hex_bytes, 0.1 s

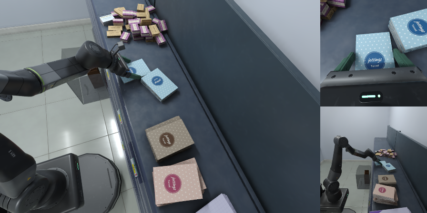R -72 584 497, 62 70 36, 51 -1 -86, 104. Camera 603, 9 89 45, 99 -11 0

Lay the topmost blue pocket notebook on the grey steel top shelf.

800800800800800800166
